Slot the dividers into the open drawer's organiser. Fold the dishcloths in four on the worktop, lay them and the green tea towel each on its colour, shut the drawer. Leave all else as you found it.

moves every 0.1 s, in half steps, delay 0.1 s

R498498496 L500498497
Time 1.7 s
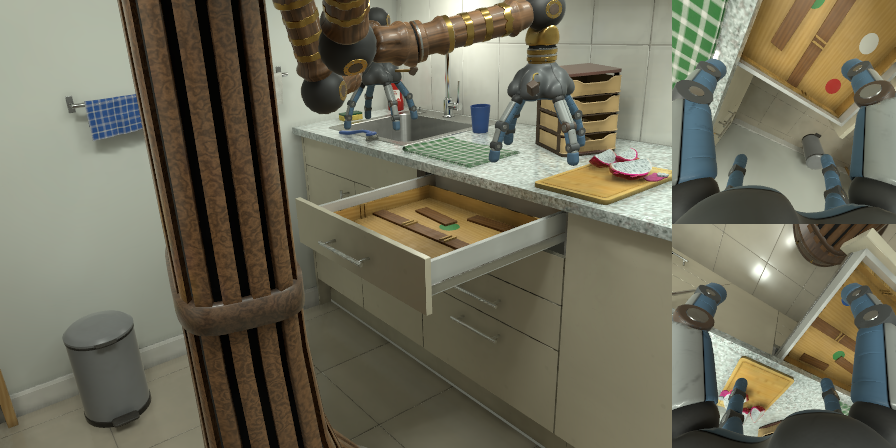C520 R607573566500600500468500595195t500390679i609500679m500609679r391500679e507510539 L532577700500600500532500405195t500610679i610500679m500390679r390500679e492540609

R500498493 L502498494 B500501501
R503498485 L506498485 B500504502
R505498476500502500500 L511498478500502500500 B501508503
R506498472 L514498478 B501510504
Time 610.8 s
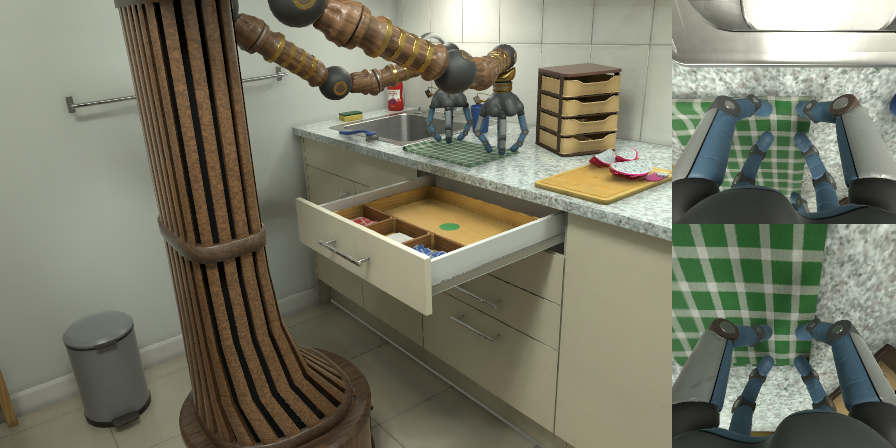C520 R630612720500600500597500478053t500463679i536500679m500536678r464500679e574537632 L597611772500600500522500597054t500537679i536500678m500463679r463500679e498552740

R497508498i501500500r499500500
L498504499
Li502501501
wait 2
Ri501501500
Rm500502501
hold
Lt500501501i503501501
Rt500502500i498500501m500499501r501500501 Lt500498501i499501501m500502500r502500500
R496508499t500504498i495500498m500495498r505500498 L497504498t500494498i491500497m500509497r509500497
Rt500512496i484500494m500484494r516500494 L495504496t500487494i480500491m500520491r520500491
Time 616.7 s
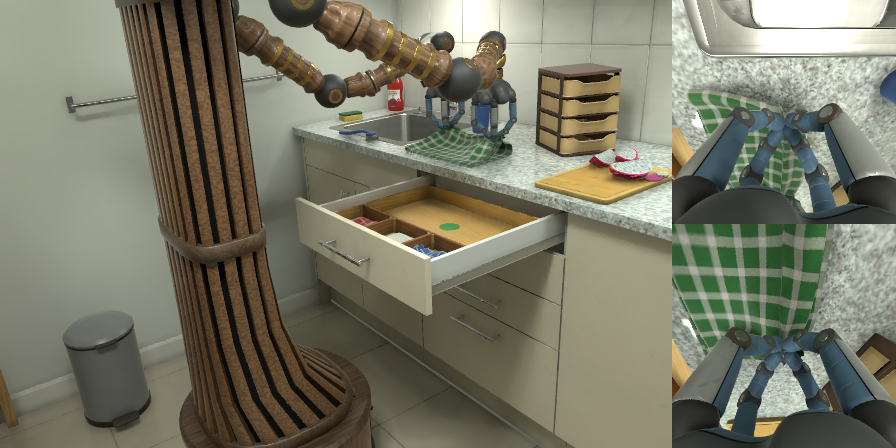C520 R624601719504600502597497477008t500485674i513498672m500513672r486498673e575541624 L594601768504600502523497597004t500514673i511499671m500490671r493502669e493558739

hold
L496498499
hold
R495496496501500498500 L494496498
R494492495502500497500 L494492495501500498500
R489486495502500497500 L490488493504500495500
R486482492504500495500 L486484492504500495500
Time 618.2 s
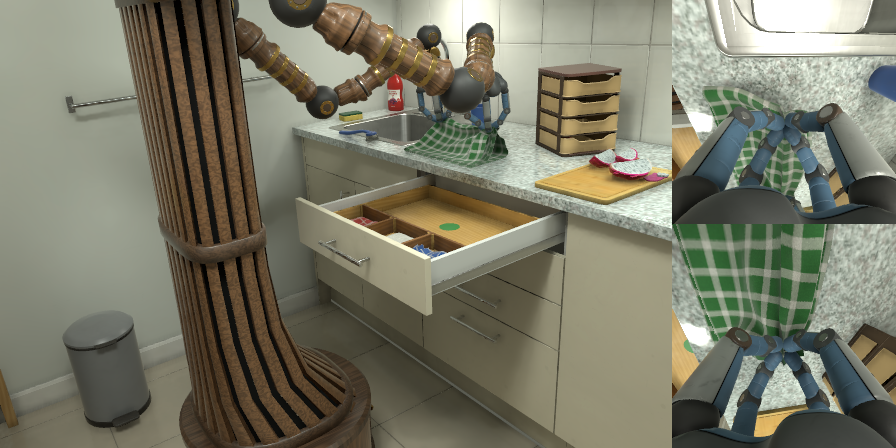C520 R618593715513599509597490476008t500485674i513498672m500513672r486498673e574547613 L588593764514599508522489597004t500514673i511499671m500490671r493502670e485566737

R489486495504500495500 L489486495502500497500
R494490495 L491490496501500498500
hold
hold
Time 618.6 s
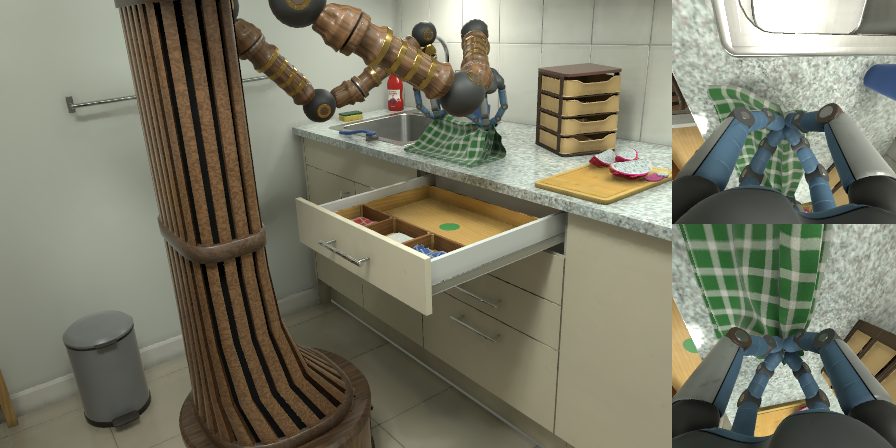C520 R616590714516598511596487476008t500485674i513498672m500513672r486498673e574548610 L586590763516598510522487597004t500514673i511499671m500490671r493502670e483568736

R497498500
hold
hold
R494494498501500498500 L494494498501500498500
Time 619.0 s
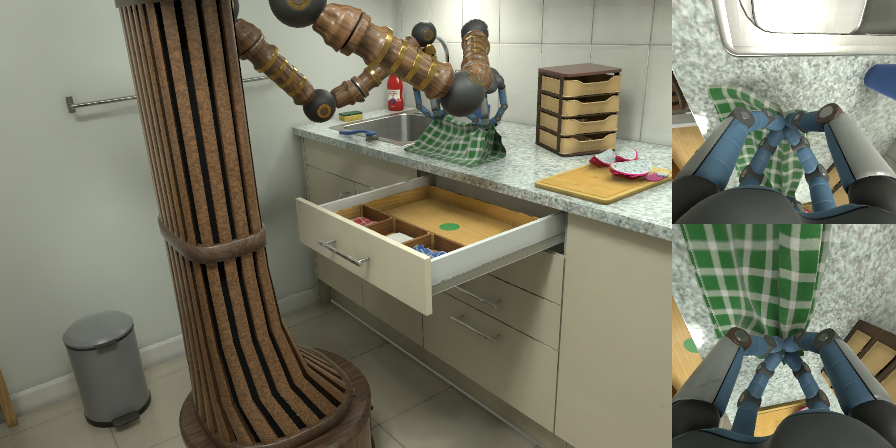C520 R616590714516598510596487476008t500485674i513498672m500513672r486498673e574548611 L586590763516598510522487597004t500514673i511499671m500490671r493502670e483568736

R492488497 L492488497502500497500
R488480493501500496500 L488480493504500495500
R483472490503500492500 L484472491504500495500
R478466486505498494500e503500482 L479466487505500494500
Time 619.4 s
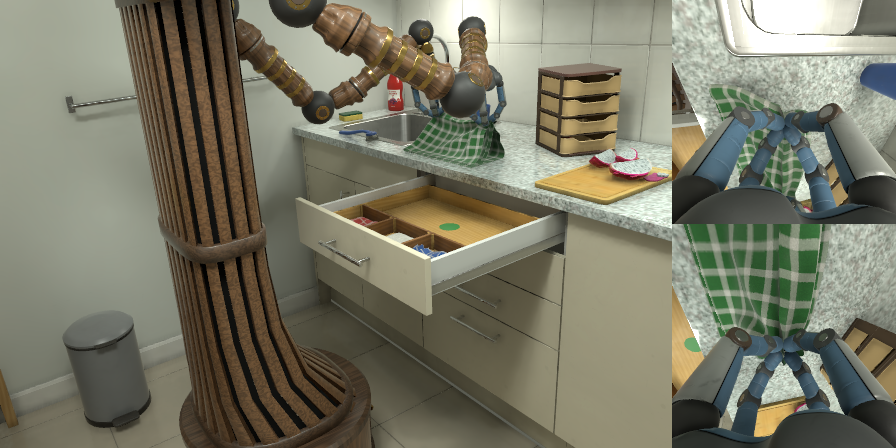C520 R614586713520597512596484476008t500485674i513498672m500512672r486498673e574549608 L584586762519597512521484596004t500514673i511499671m500490671r493502670e481570736

R476464485505498494500e504500481 L477462488506500492500
R476462485504500491500e502502484 L476462485506500492500e480502527
R473466485504500491500e498504486 L475464484503500492500e470490558
R473466485503500492500e498504486 L472466487503500492500e465486564
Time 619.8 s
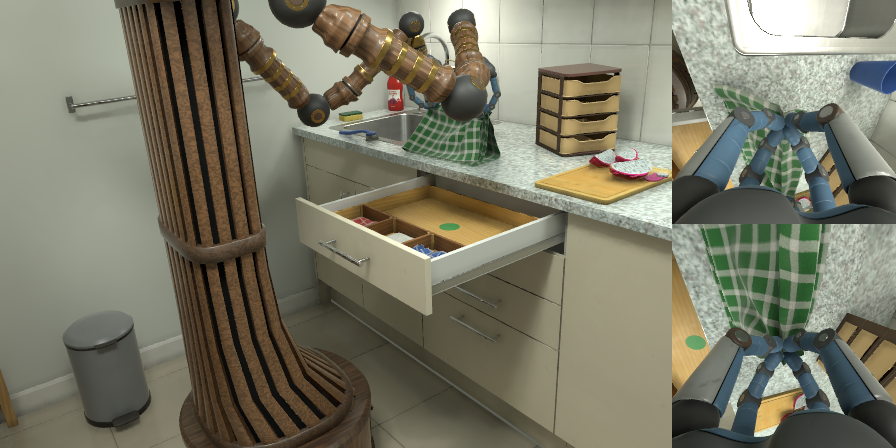C520 R610579710525596515595479476008t500485674i513498672m500512672r486498673e574550605 L580579759525596516520479596004t500514673i511499671m500490671r493502670e478572737

R471468486505500494500e498506486 L471468486503500492500e469488556
R471468482506500492500 L470468483505500494500e473488550
R471468482504500491500 L471470482505500494500e474486545
R470470480503500492500e507490480 L470472480503502492500e474486543
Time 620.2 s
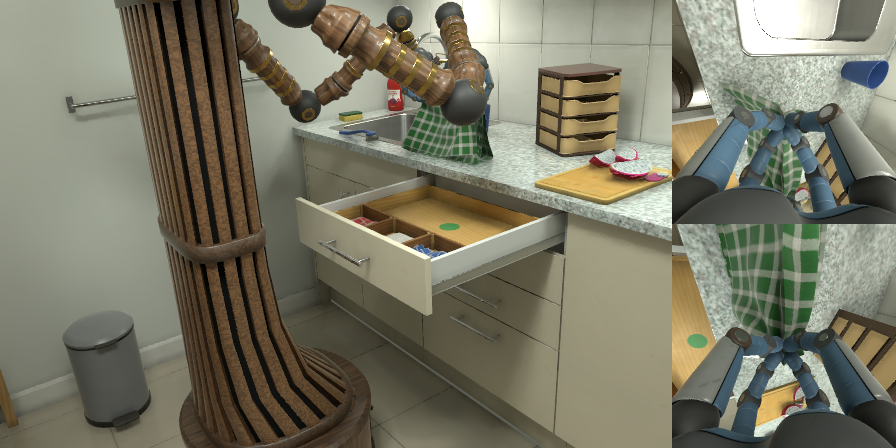C520 R605572707531593519593474475008t500485674i513498672m500512672r486498673e573552600 L574572756531593520519474595004t500514673i511499671m500490671r493502670e471570749

R468472479505500494500e518476471 L469472482503502492500e473486540
R467474481505500494500e522470467 L467472481503500492500e477486538
R467474481505500494500e522468469 L468474479503500492500e477486535
R470476480505500494500e521464471 L469478482505500494500e479486532
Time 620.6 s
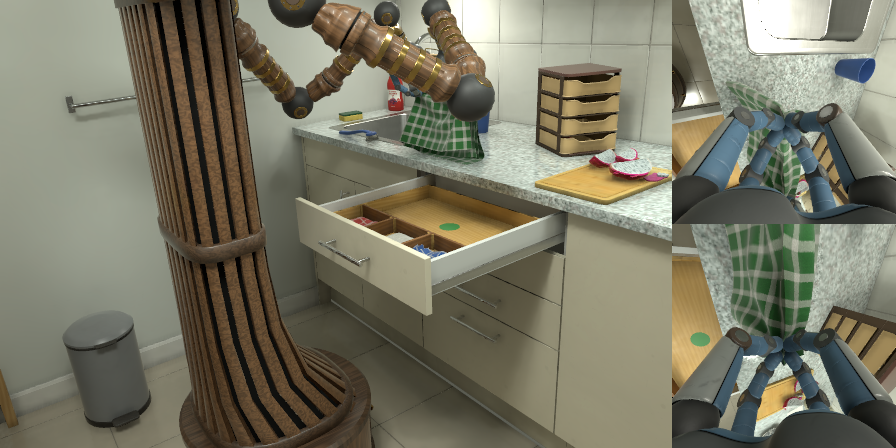C520 R598567703536590523592470474008t500485674i513498672m500512672r486498673e576548594 L568566752537590523517469594004t500514673i511499672m500490671r493502669e464568757

R473480483504500495500e522464474 L472482484504500495500e484488525
R479488487502500497500e517468483 L479488487e490490517
R488492493e513476489 L488492493501500498500e495492511
R495496496500500500500e508486496 L494494498e498496506
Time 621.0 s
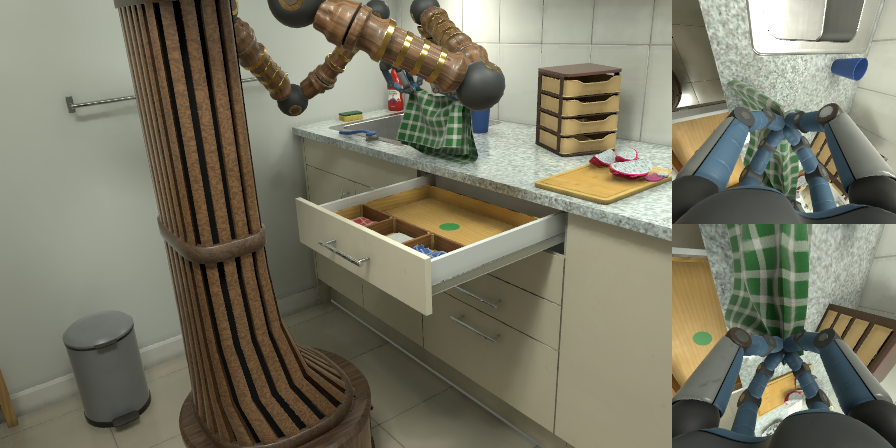C520 R593563700540588525590467473008t500485674i513498672m500512672r486498673e580541588 L563563749540588525516466593004t500514673i511499672m500490671r493502669e460566763

R497498498
L498498499
hold
hold
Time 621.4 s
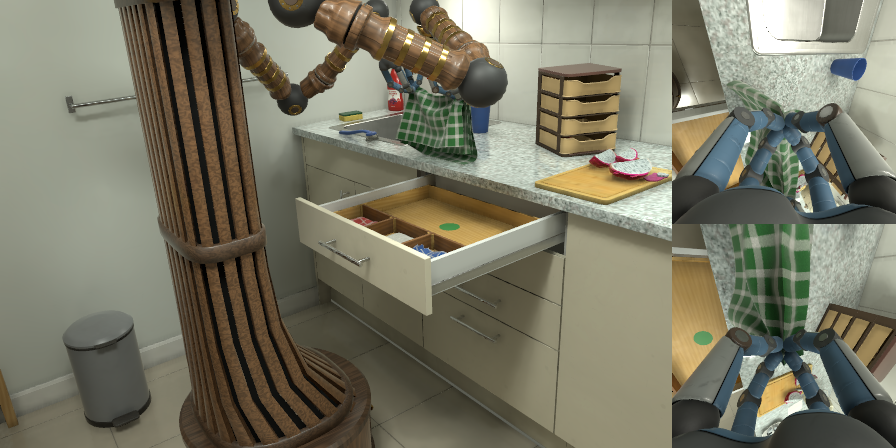C520 R593563700540588525590467473008t500485674i513498672m500512672r486498673e581539587 L563563749540588525516466593004t500514673i511499672m500490671r493502670e460566763

hold
hold
B498496500
B493488500
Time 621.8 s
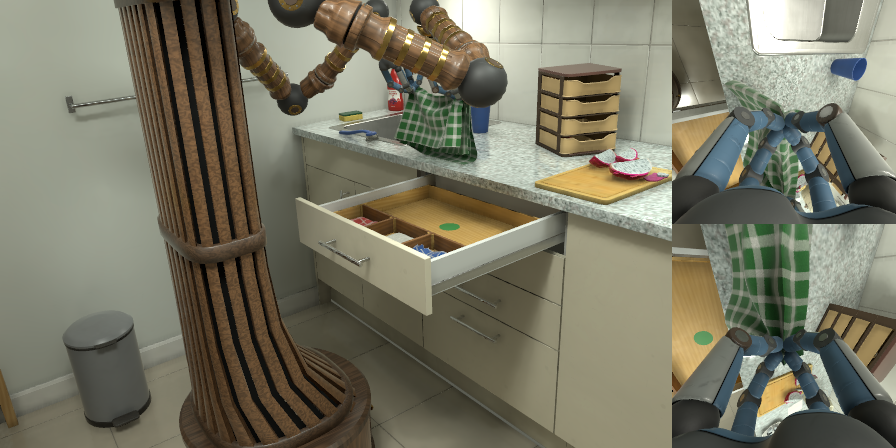C520 R593563700540588525590467473008t500485674i513498672m500512672r486498673e581539587 L563563749540588525516466593004t500514673i511499672m500490671r493502669e460566763

B486476500
L498494489500500500500 B480465500
B476457500
B472451499
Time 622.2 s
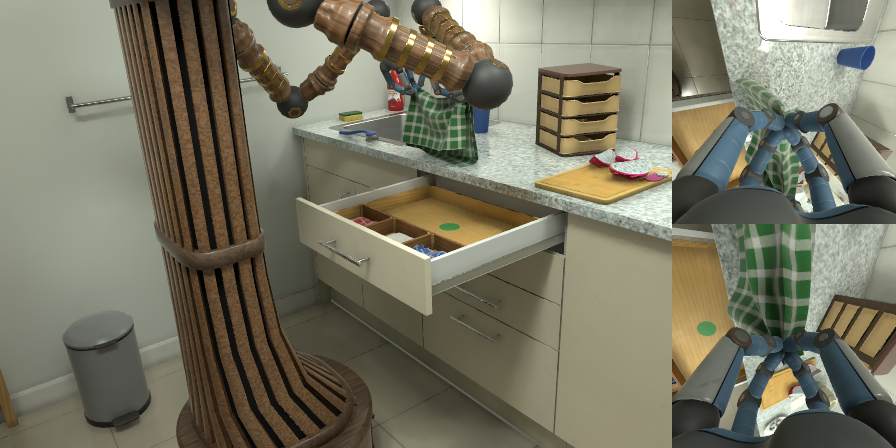C520 R593563687540588524590467473008t500485674i513498672m500512672r486498673e581539576 L563563736540588524516467593004t500514673i511499672m500490671r493502669e460566753

B470446499
B469445500
B470447500
B472451500
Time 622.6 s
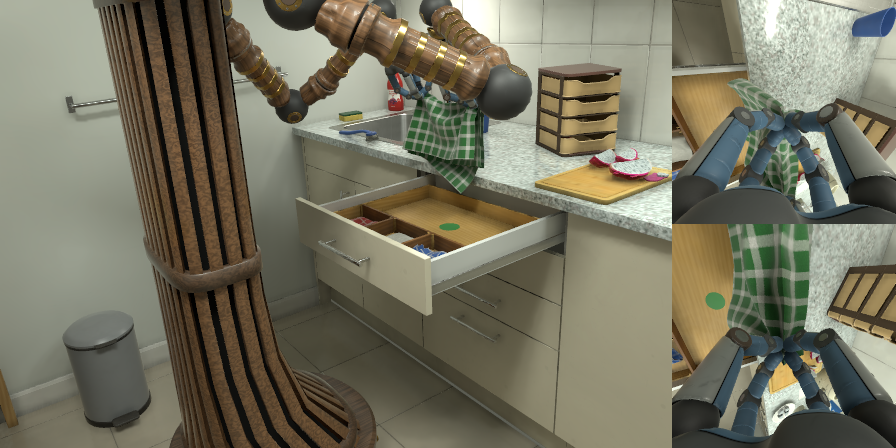C520 R595563659540588525590467473008t500485674i513498672m500512672r486498673e582539550 L565563708540588525516467593004t500514673i511499672m500490671r493502669e462566726

B475456500
B479464499
B485473499
B491484500
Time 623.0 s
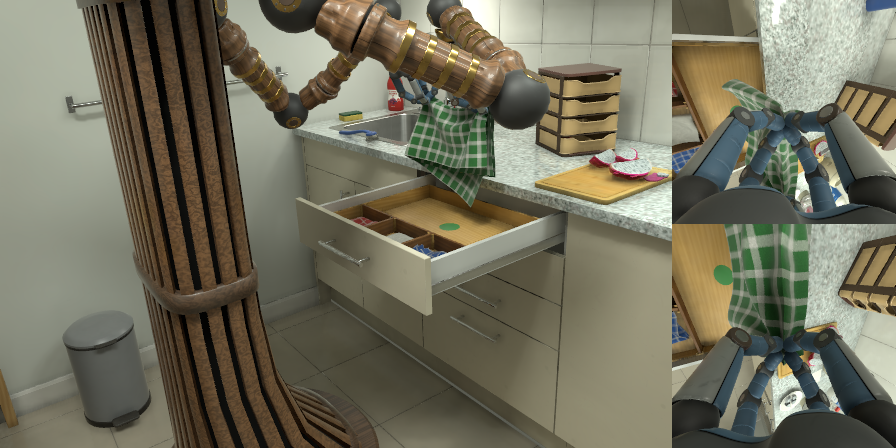C520 R596563637540588525590467473008t500485674i513498672m500512672r486498673e583539527 L566563686540588525516466593004t500514673i511499672m500490671r493502669e463565704

hold
R496498505498500499500
hold
R497498498 L497498498
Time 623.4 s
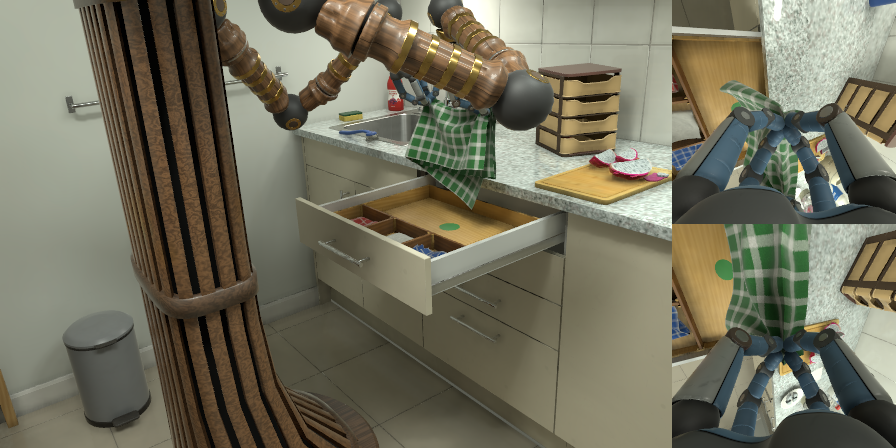C520 R596563636540588525590466473008t500485674i513498672m500512672r486498673e583539523 L566563685540588525516467593004t500514673i511499672m500490671r493502669e462566699

hold
hold
hold
hold
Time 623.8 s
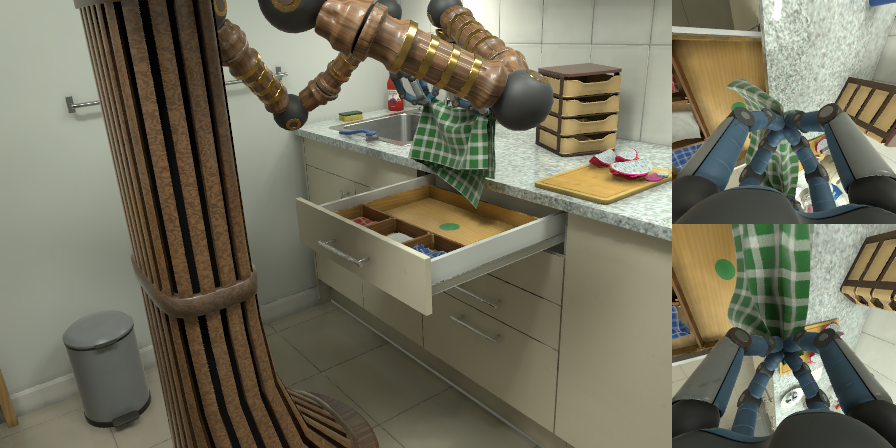C520 R596563635540588525590466473008t500485674i513498672m500512672r486498673e583539522 L565563684540588525516466593004t500514673i511499672m500490671r493502669e463566699

hold
hold
hold
hold
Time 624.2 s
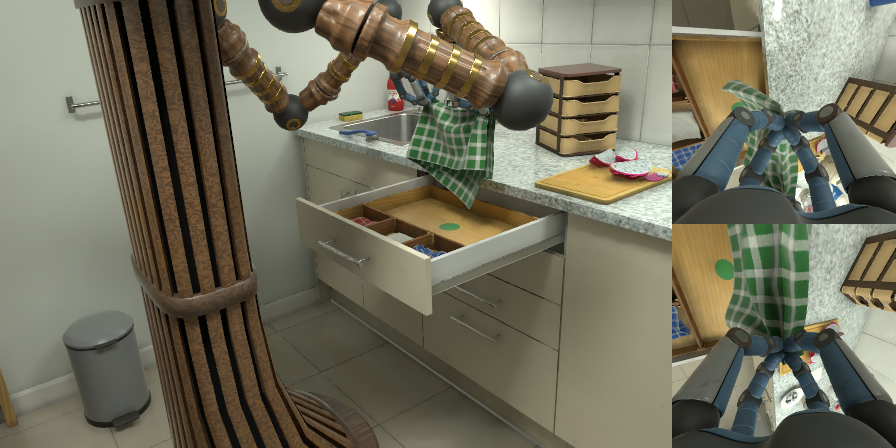C520 R596563635540588525590466473008t500485674i513498672m500512672r486498673e583539522 L565563684540588525516467593004t500514673i511499672m500490671r493502669e463566699

hold
hold
hold
hold
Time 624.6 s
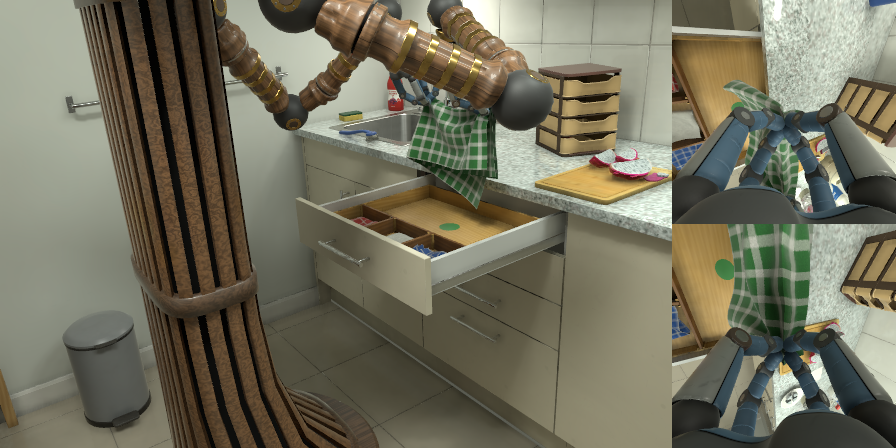C520 R596563635540588525590466473008t500485674i513498672m500512672r486498673e583539522 L565563684540588525516467593004t500514673i511499672m500490671r493502669e463566699

hold
hold
hold
hold
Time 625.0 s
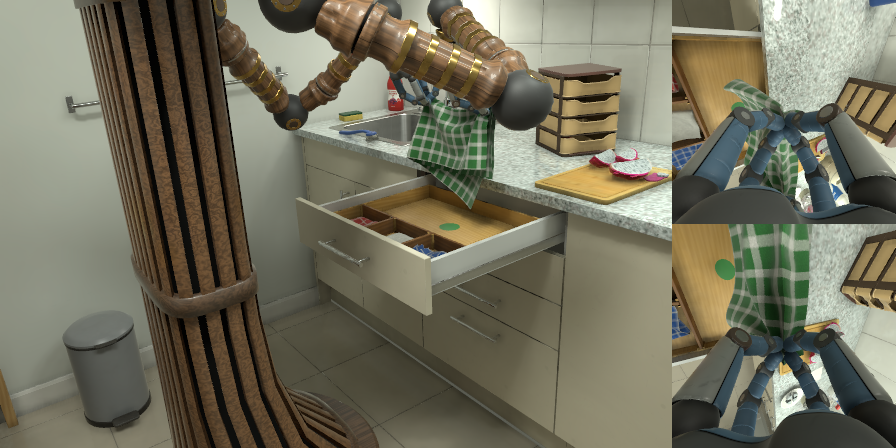C520 R596563635540588525590466473008t500485674i513498672m500512672r486498673e583539522 L565563684540588525516467593004t500514673i511499672m500490671r493502669e463566699

hold
hold
hold
hold
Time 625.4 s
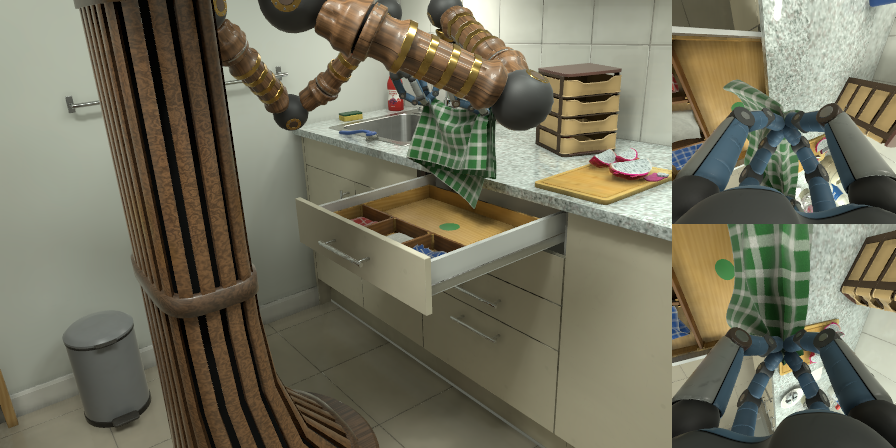C520 R596563635540588525590466473008t500485674i513498672m500512672r486498673e583539522 L565563684540588525516467593004t500514673i511499672m500490671r493502669e463566699

hold
hold
hold
hold
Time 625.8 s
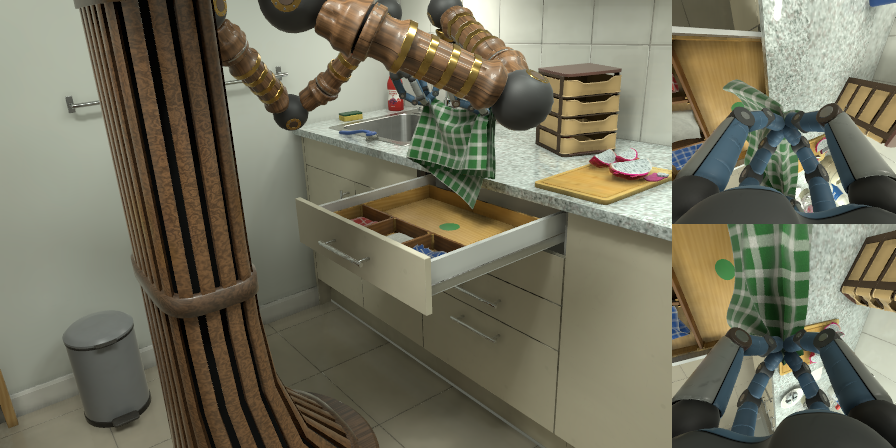C520 R596563635540588525590466473008t500485674i513498672m500512672r486498673e583539522 L565563684540588525516467593004t500514673i511499672m500490671r493502669e463566699

hold
hold
hold
hold
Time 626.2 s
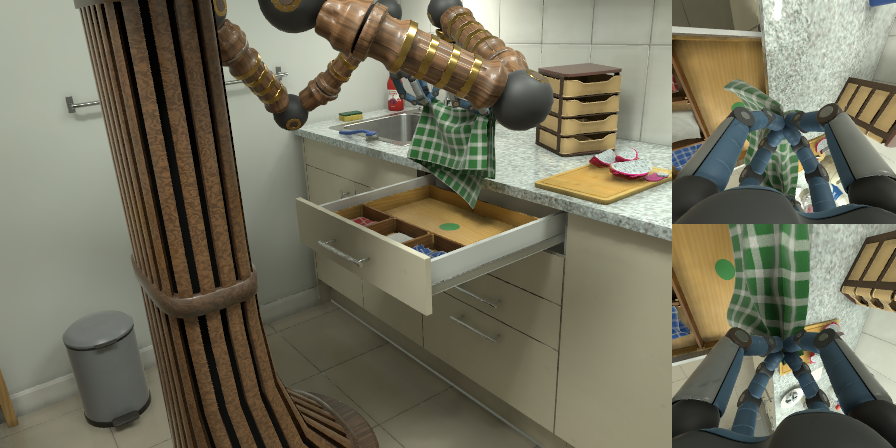C520 R596563635540588525590466473008t500485674i513498672m500512672r486498673e583539522 L565563684540588525516467593004t500514673i511499672m500490671r493502669e463566699

hold
hold
hold
hold
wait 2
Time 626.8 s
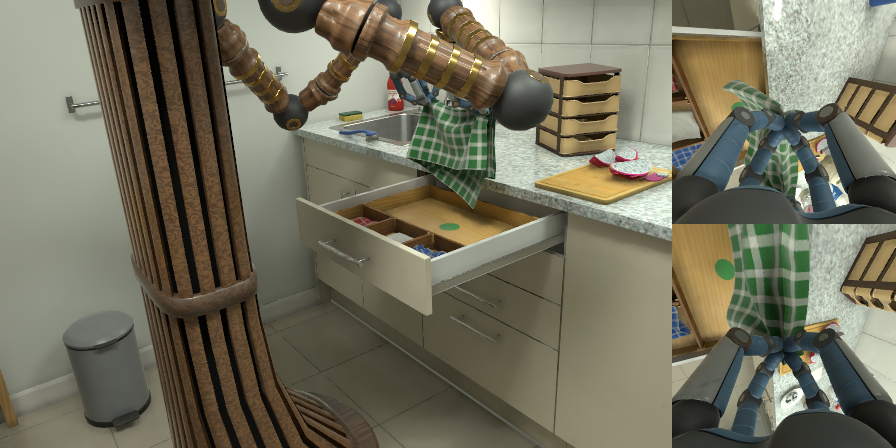C520 R596563635540588525590466473008t500485674i513498672m500512672r486498673e583539522 L565563684540588525516467593004t500514673i511499672m500490671r493502669e463566699

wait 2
R497502498 L497502498e498496506
R495506496 L495506496e493492512
R491514496 L491514496e486490519
R486522492499500502500 L488522493499500502500e481490523
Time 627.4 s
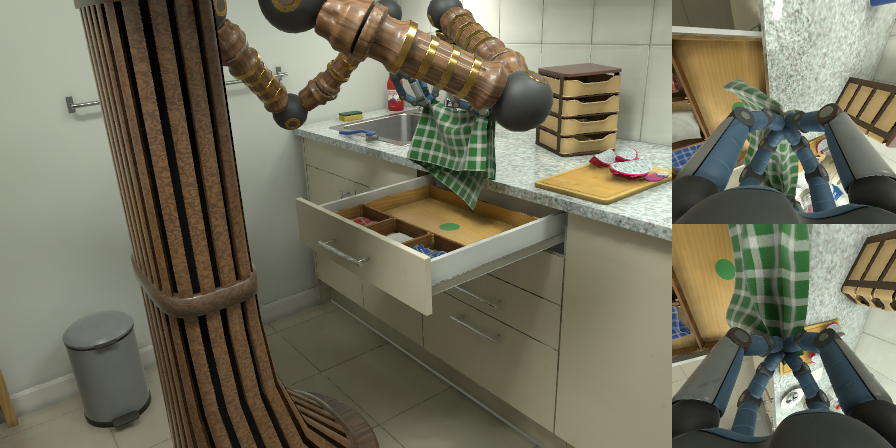C520 R595564635540588525590466473008t500485674i513498672m500512672r486498673e583540522 L565564684540588525516467593004t500514673i511499672m500490671r493502669e462565700

R483530490 L483530490e476490522
R481534489499500502500 L479534487e472492522
R479538487 L478536486499500502500e472492522
R478538486499500502500 L478538486496500502500e473490523
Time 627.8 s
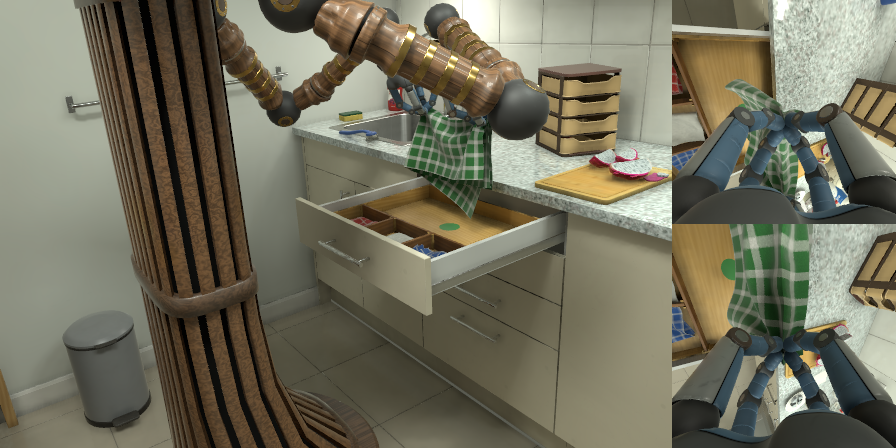C520 R592570633539589524591467473008t500485674i513498672m500512672r486498673e580544520 L562570682539589525516467593004t500514673i511499672m500490671r493502669e456563705

R478536486499500502500 L478538486e473490520
R478536486498500503500 L478536486498500503500e475502507
R479536485 L476536485e478514493
R477538483499500502500 L476538485498500503500
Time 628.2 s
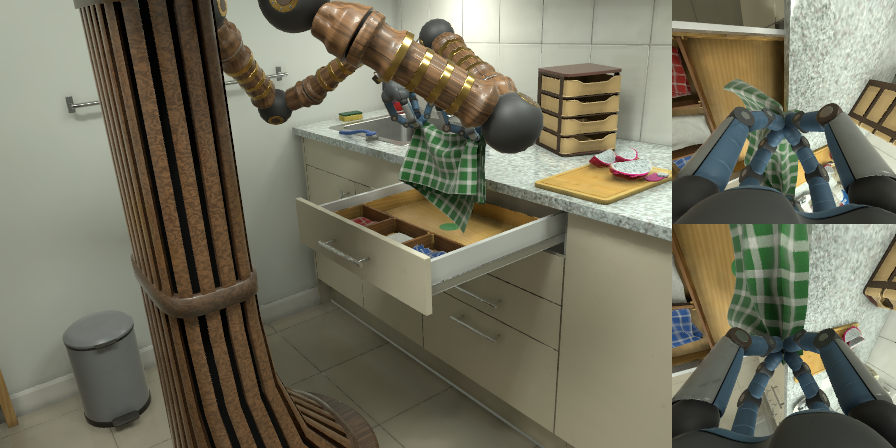C520 R588579630538590523591468474008t500485674i513498672m500512672r486498673e577549517 L558579679538589523516469593004t500514673i511499672m500490671r493502669e450562709

R475538484499500504500 L475536484
R473536485 L475536484499500502500
R475534484499500502500e485516487 L475536484498500503500
R473534483499500502500e488512486 L473534483
